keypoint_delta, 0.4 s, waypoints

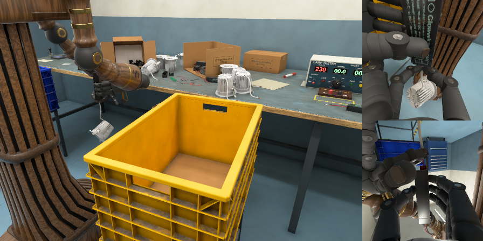R -417 366 1200, -97 18 16, -17 0 -99, 20, tips 0 -19 144, 23 18 146, 0 18 146, -23 18 146. L -426 435 1203, 5 36 -93, -100 1 -5, 0, tips 0 8 145, 23 -84 143, 0 -7 147, -23 -86 142. Camera 1172, 0 42 91, 100 0 0

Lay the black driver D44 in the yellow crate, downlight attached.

R499503499497502484502502514t500528486i500482493m500482494r500483493 L501498501500499500500499500t500469480i500500500m500543466r500501501
